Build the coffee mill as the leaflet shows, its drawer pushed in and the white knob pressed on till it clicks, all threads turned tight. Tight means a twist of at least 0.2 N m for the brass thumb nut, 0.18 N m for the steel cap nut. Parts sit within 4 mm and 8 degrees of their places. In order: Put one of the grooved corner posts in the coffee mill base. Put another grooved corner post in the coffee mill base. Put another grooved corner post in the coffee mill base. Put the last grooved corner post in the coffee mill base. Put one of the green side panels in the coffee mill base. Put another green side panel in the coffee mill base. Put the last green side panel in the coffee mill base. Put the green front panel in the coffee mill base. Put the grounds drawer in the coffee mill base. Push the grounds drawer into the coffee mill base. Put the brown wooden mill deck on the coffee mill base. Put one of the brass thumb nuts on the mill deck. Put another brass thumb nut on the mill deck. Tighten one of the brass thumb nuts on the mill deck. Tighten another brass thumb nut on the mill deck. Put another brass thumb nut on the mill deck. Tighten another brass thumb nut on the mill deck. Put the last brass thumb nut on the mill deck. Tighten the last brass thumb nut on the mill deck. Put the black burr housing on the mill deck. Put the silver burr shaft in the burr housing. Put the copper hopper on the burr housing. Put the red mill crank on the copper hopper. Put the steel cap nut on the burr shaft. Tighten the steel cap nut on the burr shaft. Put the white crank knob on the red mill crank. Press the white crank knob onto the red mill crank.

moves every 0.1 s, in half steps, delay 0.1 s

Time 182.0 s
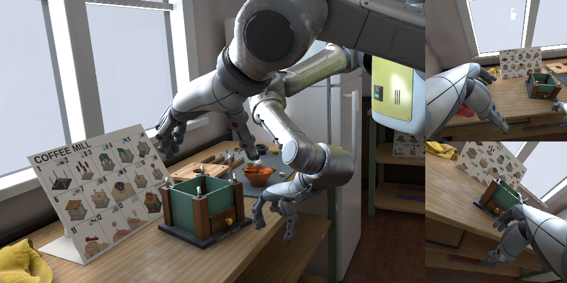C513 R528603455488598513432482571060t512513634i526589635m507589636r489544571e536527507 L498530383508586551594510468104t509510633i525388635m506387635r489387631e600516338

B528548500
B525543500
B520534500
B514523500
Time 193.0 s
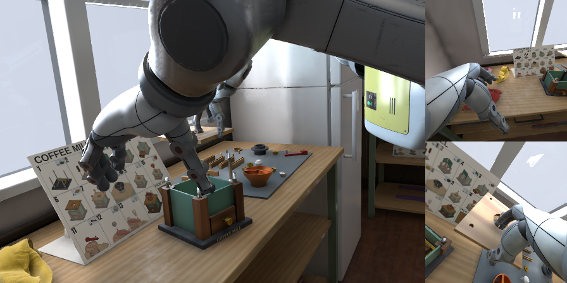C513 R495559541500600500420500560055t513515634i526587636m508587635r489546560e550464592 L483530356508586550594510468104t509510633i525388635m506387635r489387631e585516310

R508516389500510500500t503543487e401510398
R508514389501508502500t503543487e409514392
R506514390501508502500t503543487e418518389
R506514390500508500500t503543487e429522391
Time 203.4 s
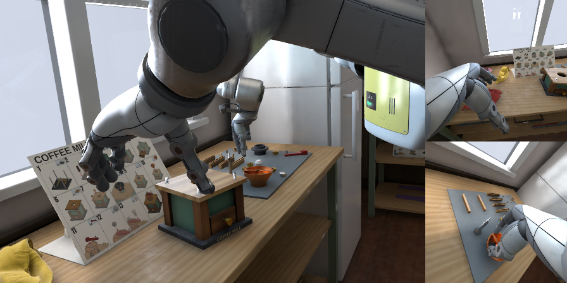C513 R520578558500600500486500599020t514525634i517575635m506547580r489544571e545476593 L483530356508586551594510468104t509510633i525388635m506387635r489387631e585516310

R538518604503526501500t500499501i500502501m500500501r499500500
R540520603501524502500m500500501r500500501
R540520603500524500500i498513503m500500502
R542520602500526500500
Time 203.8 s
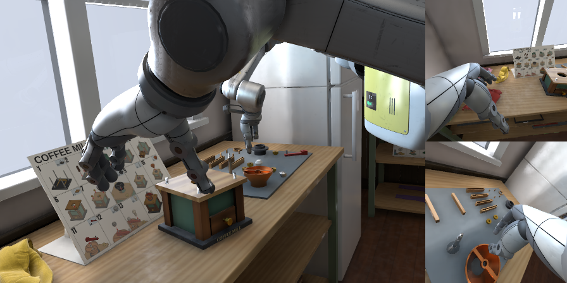C513 R528582581500600500505500600016t515528634i517574636m507547580r489543571e564477605 L483530356508586551594510468104t509510633i525388635m506387635r489387631e585516310

R543520601501526502500t500499500
R543520601501526502500e560498518
R543518601502524499500
R543518601502524499500
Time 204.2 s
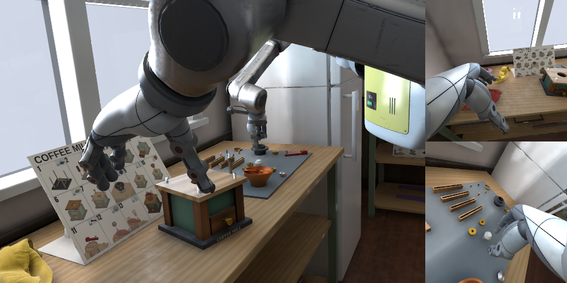C513 R537587603500600500524500597019t514526634i517576636m507547580r489544571e580477611 L483530356508586551594510468104t509510633i525388635m506387635r489387631e585516310

R545520600500526500500
R545518600501526502500
R545518600501524502500
R547518599501524502500
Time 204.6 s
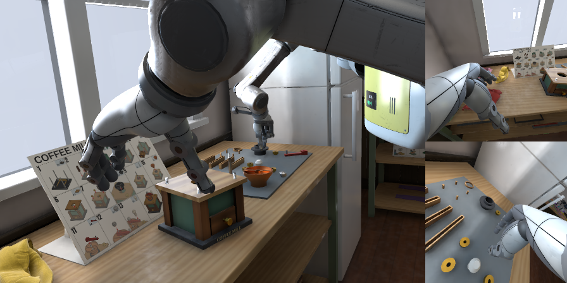C513 R546592625500600500542500591019t514526634i517576636m507547580r489544571e591478613 L483530356508586551594510468104t509510633i525388635m506387635r489387631e585516310

R547518599503526501500
R547518599502526499500
R547520596500524500500
R546518594501524502500
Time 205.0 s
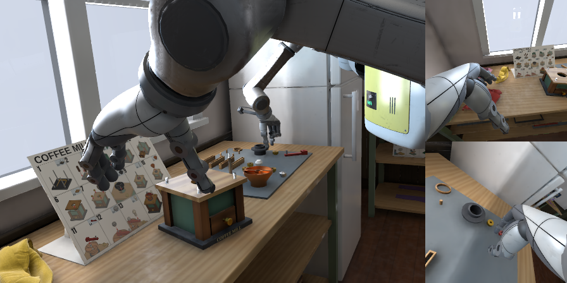C513 R556596646501600499558500581019t514526634i517576636m507547580r489544571e594479614 L483530356508586551594510468104t509510633i525388635m506387635r489387631e585516310

R541514583501520502500
R532510563503516501500
R519504535503510501500
R506500513
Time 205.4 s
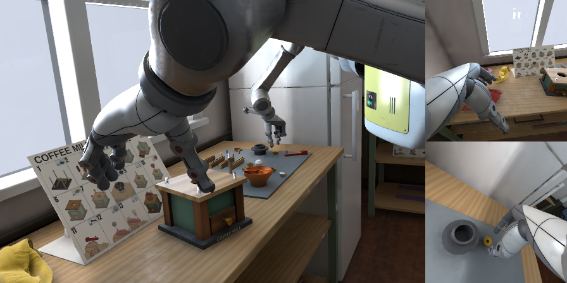C513 R564600662500600500569500572019t514526634i517576636m507547580r489544571e592482615 L483530357508586550594510468104t509510633i525388635m506387635r489387631e585516310

R503498501
hold
hold
hold
R501498497
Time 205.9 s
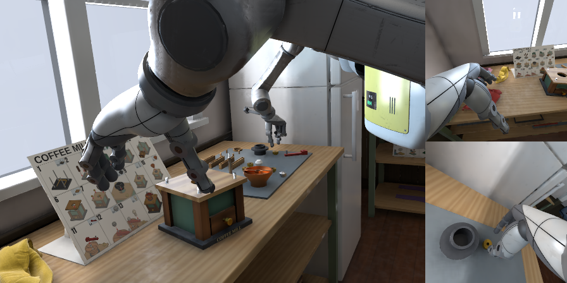C513 R564600663500600500570500572019t514526634i517576636m507547580r489544571e592483615 L483530356508586550594510468104t509510633i525388635m506387635r489387631e585516310

R501498494
hold
hold
hold
R502508499
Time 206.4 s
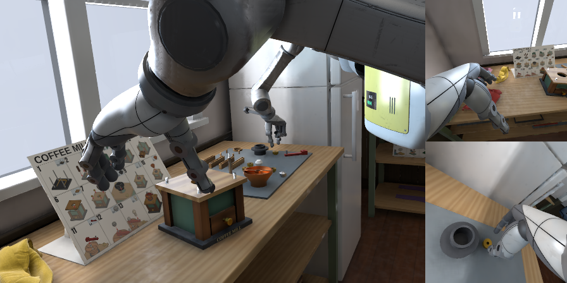C513 R564600662500600500570500572019t514526634i517576636m507547580r489544571e592482615 L483530356508586550594510468104t509510633i525388635m506387635r489387631e585516310

R502520496
R502532496e482524502
R502536496e485528503
R503532498
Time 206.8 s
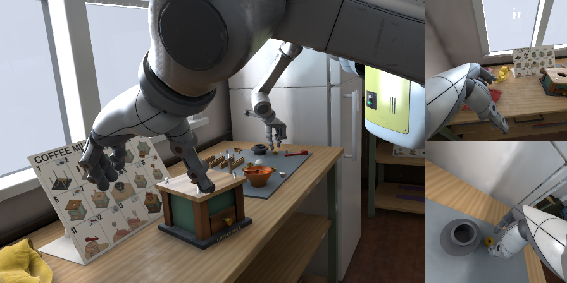C513 R564604662500600500570500572019t514526634i517576636m507547580r489544571e590485615 L483530356508586550594510468104t509510633i525388635m506387635r489387631e585516310

R502524496498500501500
R502512496
R502502499500500500500
hold
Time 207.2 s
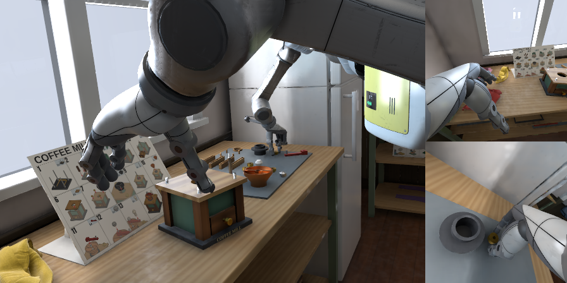C513 R564609662500600500570500572019t514526634i517575636m507547580r489544571e587489615 L483530356508586550594510468104t509510633i525388635m506387635r489387631e585516310

R502500499
Ri499500500
R502498499
R502496499
R502494499
hold
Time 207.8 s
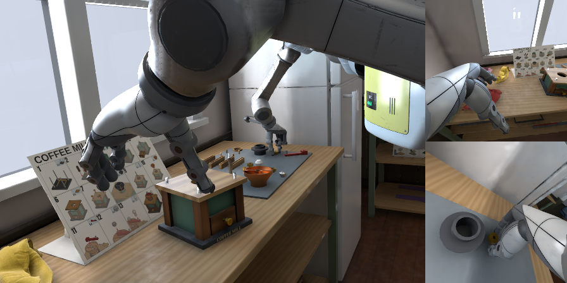C513 R564609662500600500570500572019t514526634i516576636m507547580r489544571e587489615 L483530356508586550594510468104t509510633i525388635m506387635r489387631e585516310

hold
hold
Rt501504500i500496500
Rt501506500i500494500
Ri500494500
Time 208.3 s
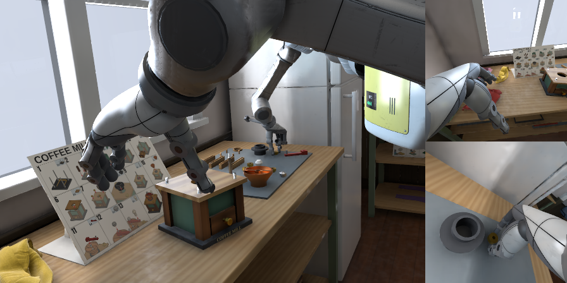C513 R564609661500600500570500572016t515528634i516574636m507547580r489544571e588488615 L483530356508586550594510468104t509510633i525388635m506387635r489387631e585516310

Rt501505500i501494500
Rt501504500
Rt500502499i500495499
Rt501507498i501490497m500500498r500500498
Rt501513496i502485495m500500496r500500497
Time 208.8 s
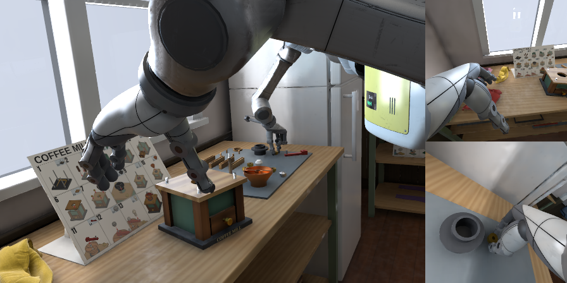C513 R564609661500600500570500572011t515531635i517570636m507547580r489544571e588488615 L483530356508586550594510468104t509510633i525388635m506387635r489387631e585516310

R501486497t501515496r500500497
R498462494500498500500t501516496i502486496m500500497r500500497
R489446476500488500500t501513497i502488497m500500497r500500497
R473442446500472500500t501508498i501493498m500500497r500500497
